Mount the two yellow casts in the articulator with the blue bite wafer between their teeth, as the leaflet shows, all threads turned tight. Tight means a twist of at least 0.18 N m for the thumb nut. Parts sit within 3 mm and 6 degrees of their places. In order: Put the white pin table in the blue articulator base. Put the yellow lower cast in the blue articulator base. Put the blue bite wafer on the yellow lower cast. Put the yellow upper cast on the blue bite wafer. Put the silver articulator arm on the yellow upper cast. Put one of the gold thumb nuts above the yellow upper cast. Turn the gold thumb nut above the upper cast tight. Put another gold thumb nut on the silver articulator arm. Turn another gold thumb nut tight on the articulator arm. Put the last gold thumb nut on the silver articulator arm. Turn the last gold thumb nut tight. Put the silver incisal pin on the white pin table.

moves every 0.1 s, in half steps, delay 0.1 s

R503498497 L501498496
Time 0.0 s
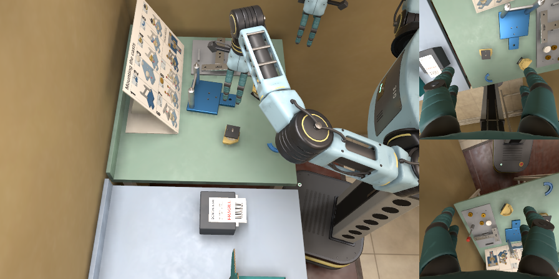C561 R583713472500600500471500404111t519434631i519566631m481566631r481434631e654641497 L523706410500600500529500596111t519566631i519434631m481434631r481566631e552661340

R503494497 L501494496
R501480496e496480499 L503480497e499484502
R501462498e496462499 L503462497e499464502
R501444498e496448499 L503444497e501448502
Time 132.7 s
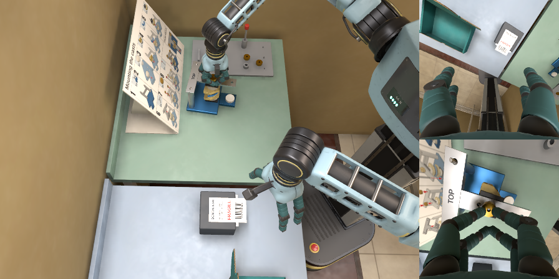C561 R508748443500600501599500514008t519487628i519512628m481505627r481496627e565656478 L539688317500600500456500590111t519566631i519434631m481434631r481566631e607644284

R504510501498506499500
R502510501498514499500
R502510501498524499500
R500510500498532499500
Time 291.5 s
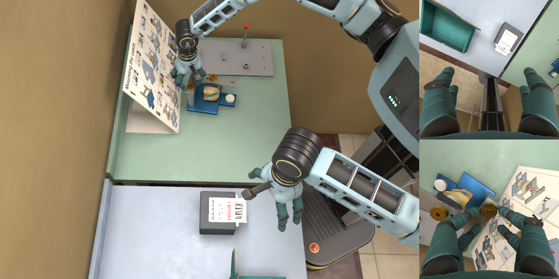C561 R486748441500600500409500458025t518480631i519521631m481521631r481480631e547646446 L539688317500600500456500590111t519566631i519434631m481434631r481566631e607643284

R506498500500516500500t500505500i500495500m500495500r500505500
R506498500502522501500t501500500i500499500m500495500r500504500
R506498500502520501500t500502499i500495498m500497499r500504499
Rt500506498i500489496m500492497r500508497
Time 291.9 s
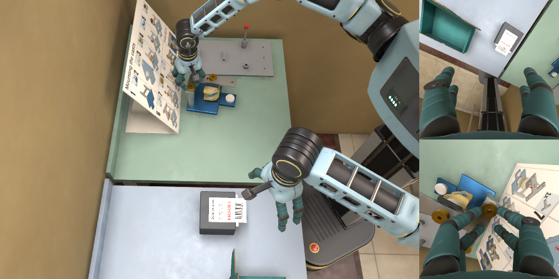C561 R486748441500600500405500467022t519481631i519520632m481516631r481484631e547645445 L539688317500600500456500590111t519566631i519434631m481434631r481566631e607643284

Rt500511496i500483493m500487494r500513494
Ri500483494r500513494
Rt500511496i500482494m500491496r500510496
Rm500495498r500505498
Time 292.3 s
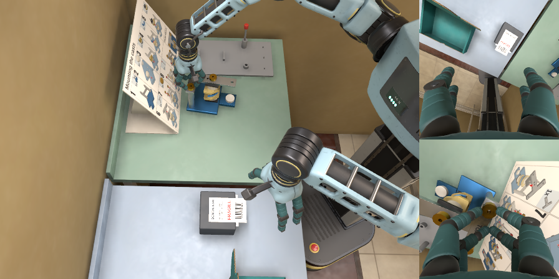C561 R486748441500600500405500469019t518482631i519518631m481507627r481494627e547645444 L539688317500600500456500590111t519566631i519434631m481434631r481566631e607643284

hold
Rt500508498i500487496m500496499r500503499
R504496499500498500500t500503499i500496498m500499499r500501499
R502496499500494500500t500499500i500501500m500501500r500499500
R502498499500488500500t500497500i500503500m500503500r500497500
R501498498500484500500t500495500i500505500m500505500r500495500
R501498498500482500500t500494500i500505500m500511502r500488502
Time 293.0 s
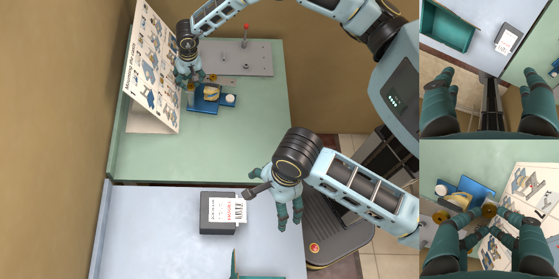C561 R486748441500600500406500465024t518480631i519521631m481509627r481492627e547645445 L539688317500600500456500590111t519566631i519434631m481434631r481566631e607643284

R501498498500482500500t500497500i500503500m500512503r500487503
Rm500511503r500489503
Rr500492502
Rm500504501
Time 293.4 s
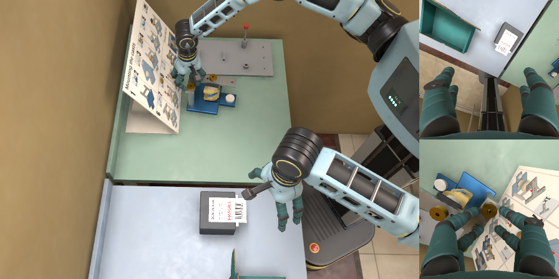C561 R486748441500600500410500457032t518476631i519524631m481520630r481480630e547646445 L538688317500600500456500590111t519566631i519434631m481434631r481566631e607643284

Rr500497501
Rm500502501
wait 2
R505496497500502500500t500505500i500494500m500495500r500505500
R505496497500506500500m500495500
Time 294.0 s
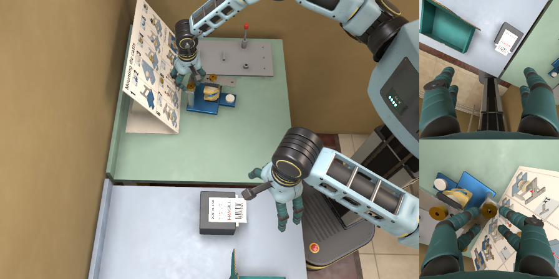C561 R486748441500600500410500457031t518476631i519524631m481524631r481476631e547646445 L539688317500600500456500590111t519566631i519434631m481434631r481566631e607643284

R506496500500516500500m500495500r500505500
R508498500500524500500t500504500i500494500m500495500r500505500
R508498500500520500500t500499500i500499499m500495500r500505500
R506498500499512502500t500503499i500493498m500495499r500505499
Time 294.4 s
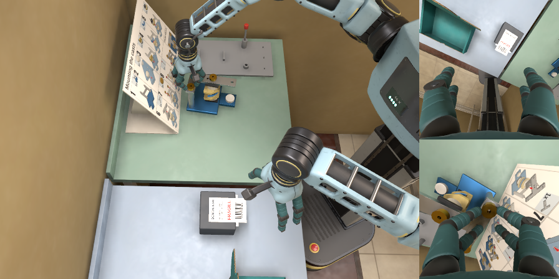C561 R486748441500600500406500465022t518481631i519519632m481518631r481482631e547645445 L539688317500600500456500590111t519566631i519434631m481434631r481566631e607643284

Rt500507497i500487495m500491496r500509496
R504496501500502500500t500511496i500482493m500487494r500513494
hold
Rt500510497i500482493m500492497r500508497
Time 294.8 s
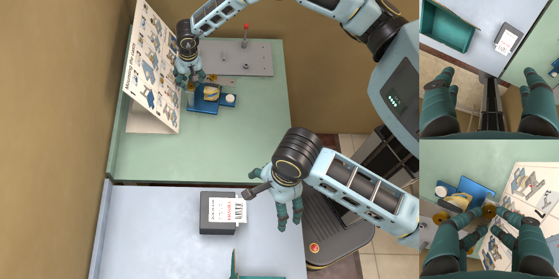C561 R486748441500600500405500469020t518482630i519518631m481507627r481493627e547645444 L538688317500600500456500590111t519566631i519434631m481434631r481566631e608643284

R504496499
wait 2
R504496499500498500500t500507498i500486496m500497499r500503499
R502496499500496500500t500502500i500495499m500499500r500501500
R502496499500488500500t500499500i500501500m500501500r500499500
R502496499499484502500t500497500i500503500m500503500r500497500
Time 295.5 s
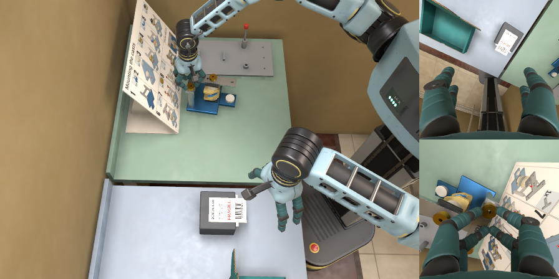C561 R486748441500600500405500467021t518481631i519519631m481507628r481493627e547645444 L538688317500600500456500590111t519566631i519434631m481434631r481566631e608643284

R501498498499480502500t500495500i500505500m500505500r500495500
R501498498500482500500t500494500i500505499m500511502r500489502
R501498498500486500500t500497500i500503499m500512503r500488503
Rm500511503r500489503
